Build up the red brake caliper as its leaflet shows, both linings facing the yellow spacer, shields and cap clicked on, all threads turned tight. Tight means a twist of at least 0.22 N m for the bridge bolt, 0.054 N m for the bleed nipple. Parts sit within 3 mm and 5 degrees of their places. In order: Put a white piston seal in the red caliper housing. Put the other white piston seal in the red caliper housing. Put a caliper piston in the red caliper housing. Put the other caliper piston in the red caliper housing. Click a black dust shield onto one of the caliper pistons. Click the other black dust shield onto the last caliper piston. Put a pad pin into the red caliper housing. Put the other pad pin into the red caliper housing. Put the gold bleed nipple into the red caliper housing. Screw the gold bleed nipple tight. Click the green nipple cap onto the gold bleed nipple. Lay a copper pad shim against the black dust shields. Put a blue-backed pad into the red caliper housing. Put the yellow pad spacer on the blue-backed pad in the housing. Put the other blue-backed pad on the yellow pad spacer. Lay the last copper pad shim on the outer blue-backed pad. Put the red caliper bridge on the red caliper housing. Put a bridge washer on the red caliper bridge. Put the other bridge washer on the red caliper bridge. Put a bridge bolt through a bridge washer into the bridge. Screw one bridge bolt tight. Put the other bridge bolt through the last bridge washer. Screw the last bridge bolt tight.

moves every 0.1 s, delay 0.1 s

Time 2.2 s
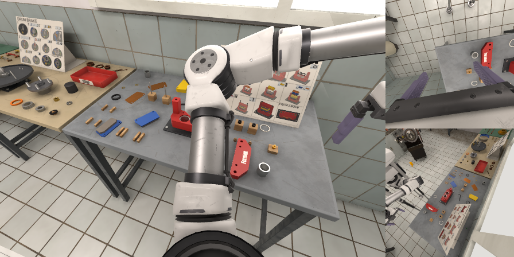C545 R591567305500600500404500529110e510540328 E517545

hold
R500497500
R500490500e500491500
R500482500e500482500
R500475500e500476500
R500473500e501475499
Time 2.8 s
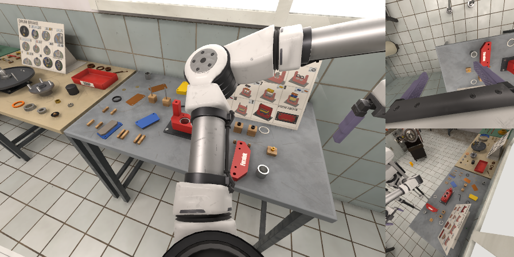C545 R591567305500600500404500529110e510541328 E517545

R500475500e500476499
R500479500e500479500
R500486500e499482502
hold
hold
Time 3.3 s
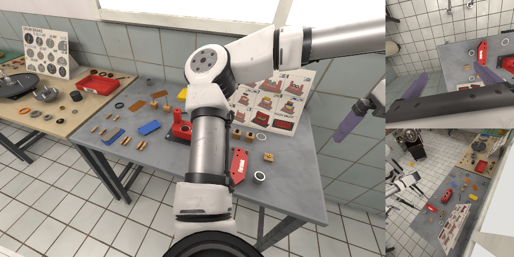C545 R591567305500600500404500529110e510541328 E517545

hold
hold
hold
E496501
E477508
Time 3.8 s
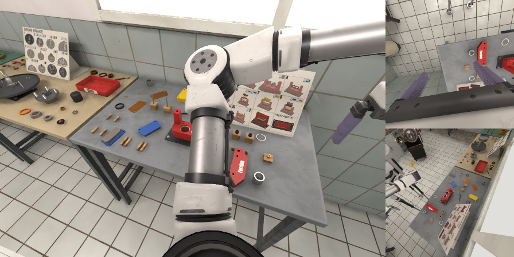C545 R591567305500600500404500529110e510541328 E517545

E450517
E428525
E425526
E445519
hold
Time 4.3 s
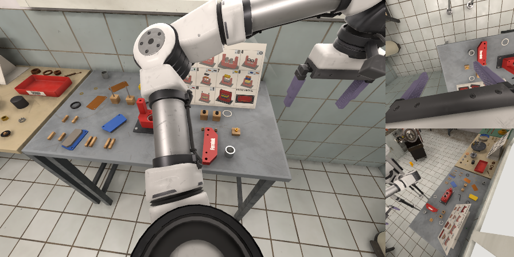C550 R568566327500600500400500502110e483539329 E501551

hold
hold
hold
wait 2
R495510510500497500460
R489521522500493500460
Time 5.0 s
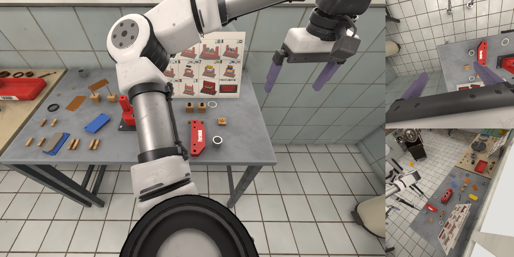C552 R561565332500600500400500495110e476538328 E497552

R483533534500487500460
R481539540500483500500
R479543543500479500500
R479544544500476500460
R478544544501474500500
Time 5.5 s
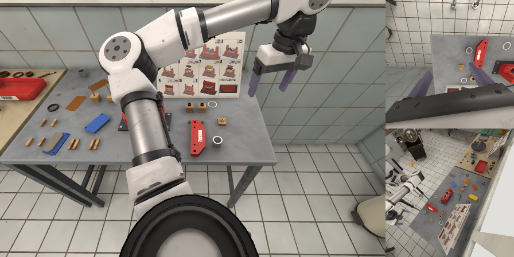C552 R553581348500600500404500472082e469547328 E497552

R478543544501473500500
R479543544501472500500
R479543544501471500500
R479544544501472500500
R478543544500473500500
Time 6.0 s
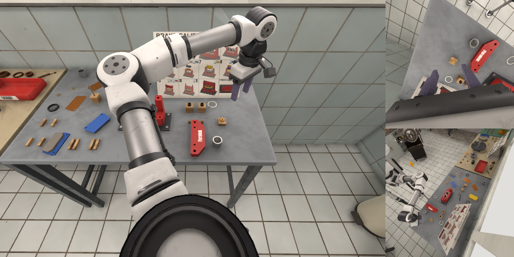C552 R542603371500600500428500430056e463557329 E497552

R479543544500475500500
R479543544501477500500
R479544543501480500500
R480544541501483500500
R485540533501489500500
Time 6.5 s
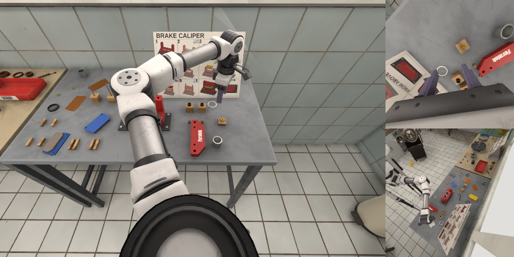C552 R531626393500600499464499407056e466567331 E497552

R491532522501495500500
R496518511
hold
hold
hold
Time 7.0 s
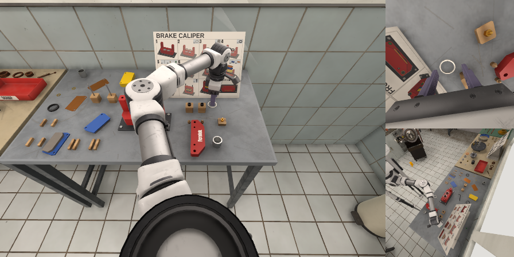C552 R526639403500600500474500404056e470575333 E497552

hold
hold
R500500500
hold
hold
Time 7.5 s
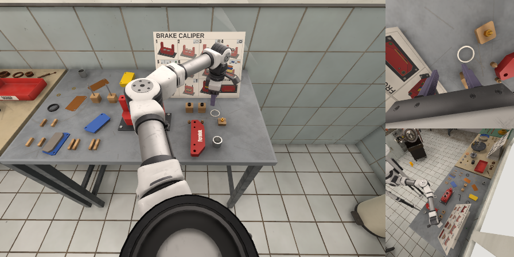C552 R526639403500600500473500404056e470574333 E497552

R502504487
R503507475
R503511473
R502513480
R501516489
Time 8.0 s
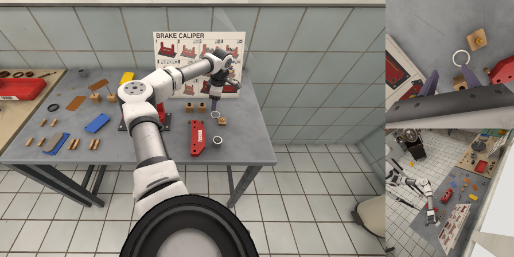C552 R527641397500600500473500404056e465575331 E497552

R500517495
R500511499
hold
hold
R500501500500500500483
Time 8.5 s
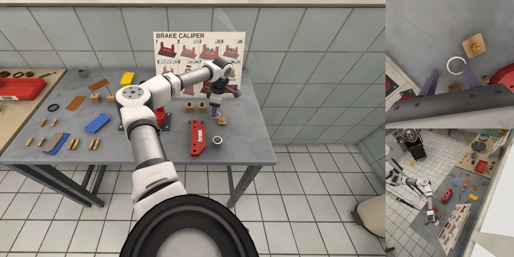C552 R527647393500600500473500404056e463578331 E497552

hold
hold
R500502501
hold
hold
hold
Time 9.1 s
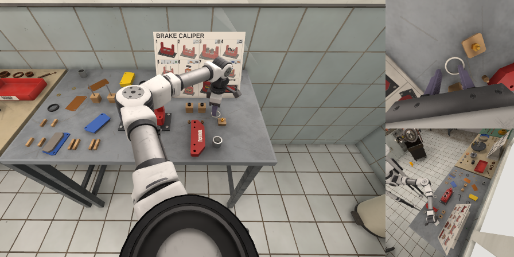C552 R527647393500600500473500404039e463578331 E497552

R500500500
hold
hold
hold
R500501500500500500517
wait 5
R500497501
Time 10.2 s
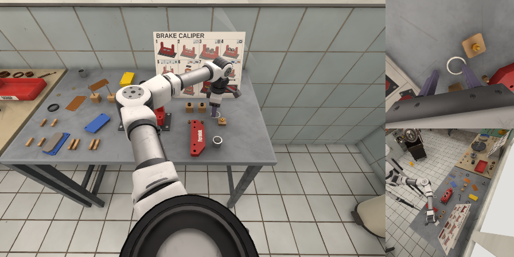C552 R527647393500600500473500404056e463578331 E497552

R500490501
R500483500
R500480500
R500483500
R500491500
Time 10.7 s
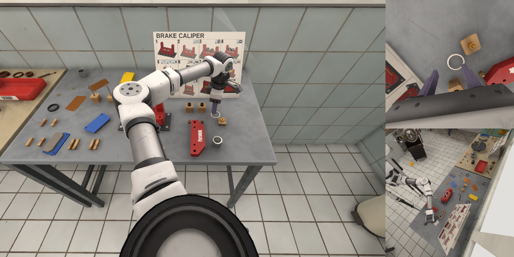C552 R527641393500600500473500404056e463575331 E497552

hold
hold
R502506491500500499500
R503513483
R502520485
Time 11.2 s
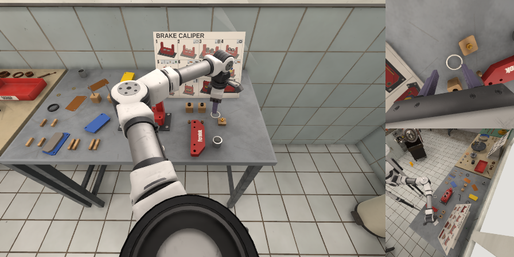C552 R527640392500600500473500404056e462574330 E497552

R501520493
R500514499
hold
hold
R500500500500500500483
hold
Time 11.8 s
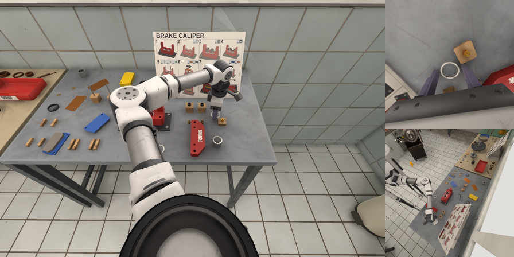C552 R528647388500600500473500404056e460577329 E497552

hold
hold
hold
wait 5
R500501500500500500517
hold
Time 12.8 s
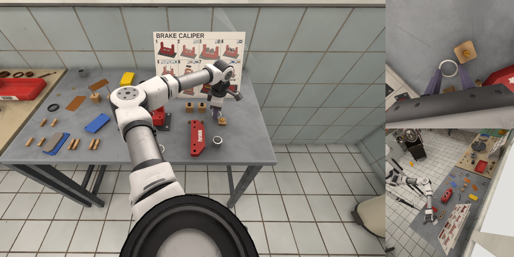C552 R528647388500600500473500404039e460577329 E497552

hold
hold
hold
hold
R500496500
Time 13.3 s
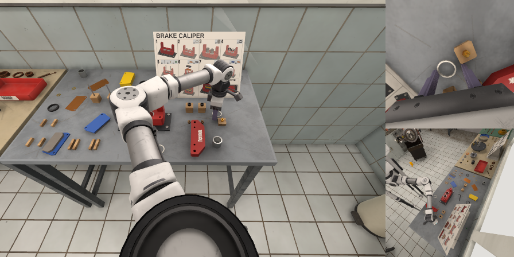C552 R528647388500600500473500404056e460577329 E497552

R500488500
R500481500
R500479500
R500484500
hold
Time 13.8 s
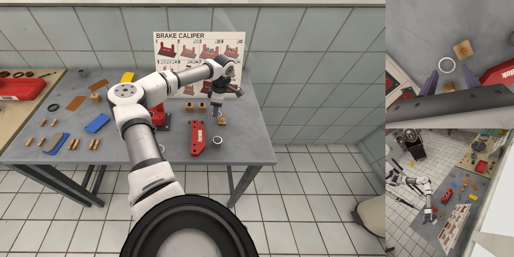C552 R528641388500600500473500404056e460574329 E497552

hold
hold
R503508502500515500500
R506516504500527500500
R505522504500522501500
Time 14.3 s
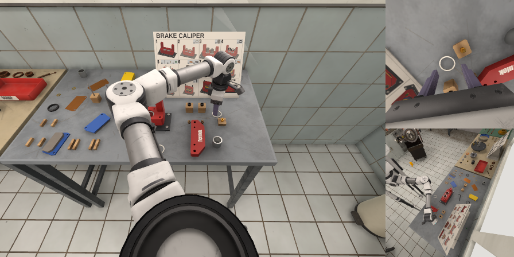C552 R528640388500600500467500406056e460574329 E497552

R502521502500509501483
R501513500
R500505500
hold
hold
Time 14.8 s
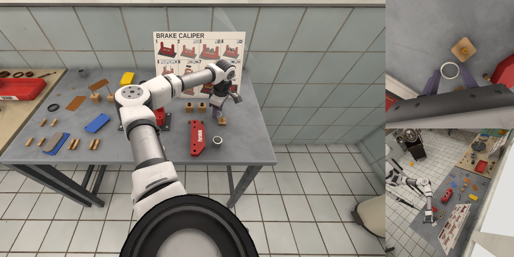C552 R530648389500600500449500414044e463577330 E497552

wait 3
R500495500
R499487500
R497477499
R491471496500498499500
R475468489500495499500
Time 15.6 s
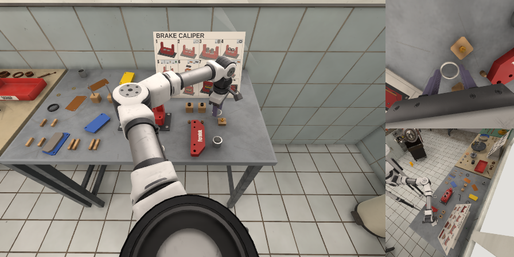C552 R529643389499600500449500414044e462575330 E497552

R457467483500493500500
R446468478500490500500
R441470477499488500500e454485465
R439472478499486500500e456489462
R438472480499485500500
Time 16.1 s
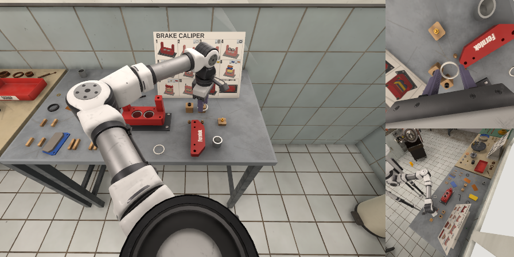C552 R508627380500600501462501408044e443566318 E497552

R436472482500484500500
R435473485499485500500
R434476492499486500500
R435479499499487500500
R442488504500490501500
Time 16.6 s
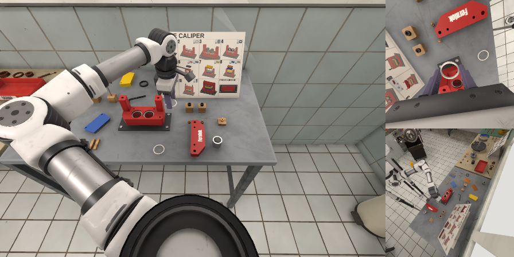C552 R476613372500600500487500401044e426560298 E497552

R452501507500493501500
R465522507500495501500
R477539506
R488546503
R496541501
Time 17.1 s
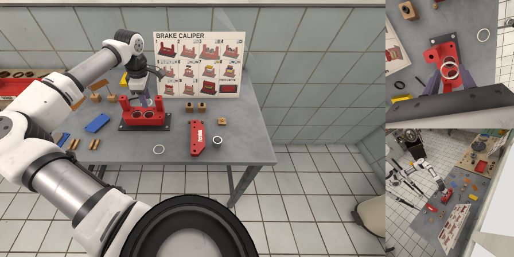C552 R454618375500600500499500400044e421563291 E497552

R500525500
hold
hold
R500500500
R500501500500500499500
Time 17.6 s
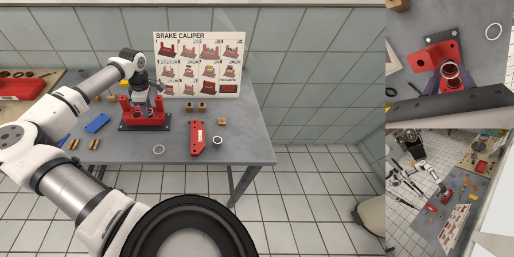C552 R453629375500600500499500400044e421568291 E497552

R501503500500500495500
R502506500500499491500
R502507500500499492500
R501506500500500495500
R501504500
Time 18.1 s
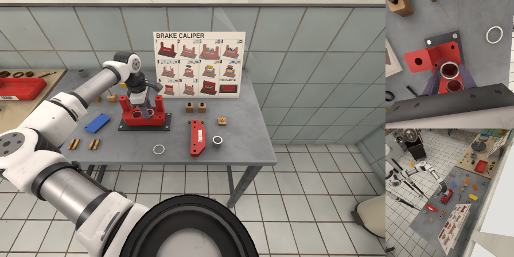C552 R453631375509600500500500400044e420572290 E497552

R500503500
R498502500500500501500
R498501500500500503500
R498501500500500505500
R499500500500500507500
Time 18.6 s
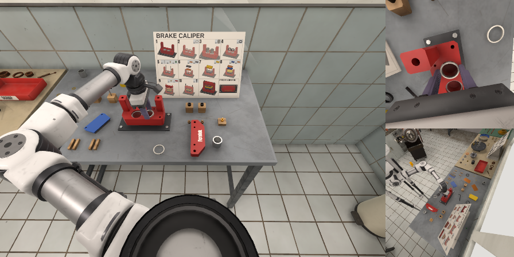C552 R453633375508600500499500400044e420572290 E497552

R499500500500500507500
R500500500500500505510
R500500500500500502508
R500500500
hold
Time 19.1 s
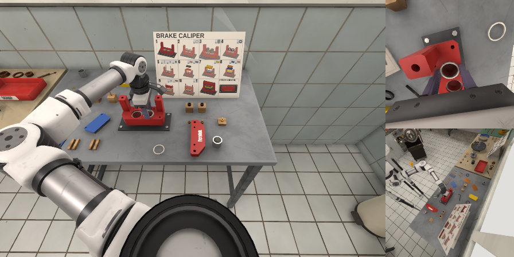C552 R453633375500600500499500400044e421570291 E497552

hold
hold
hold
hold
R504493490500500500504
R508487478
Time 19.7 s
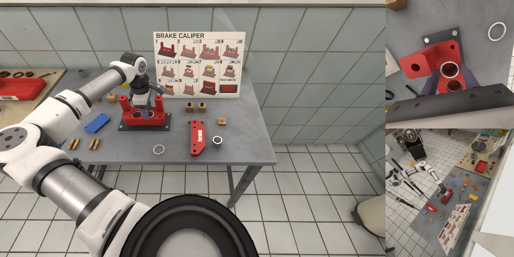C552 R453633375500600500499500400052e421570291 E497552

R514486462
R519490450
R522496443e486496463
R521501444e488502465
R518512453
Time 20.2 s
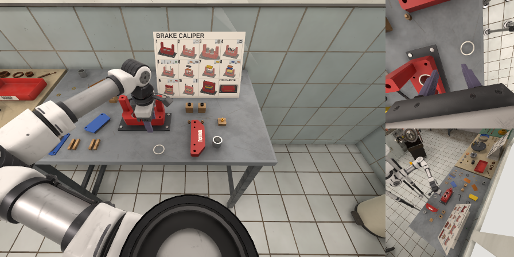C552 R461628353500600501499501400056e415566278 E497552

R513521465
R508528479
R504528490
R502519496
hold
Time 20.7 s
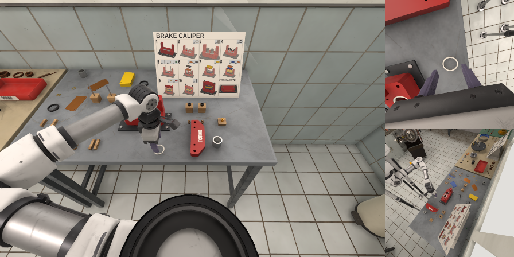C552 R466639340500600500499500400056e412571269 E497552

R500501500
hold
R500502500
R500510500
R499518500
R499520500
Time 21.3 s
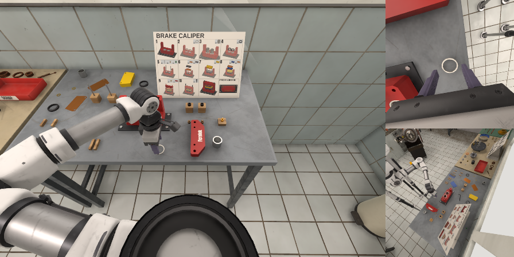C552 R466641340500600500499500400056e412573269 E497552

R499517500
R500509500
hold
R500500500
R500500500500500500484
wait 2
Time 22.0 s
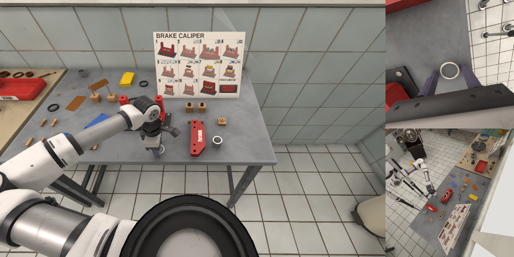C552 R466648340500600500499500400056e412576269 E497552

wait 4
R500500500500500500495
hold
hold
R500495500
R500488501
R495479507
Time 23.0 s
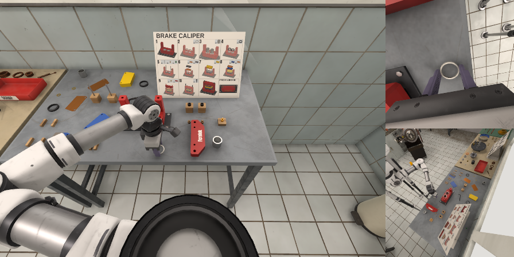C552 R466648340500600500499500400044e412576269 E497552

R488473515
R479466527
R474463537
R469465543
R466473547
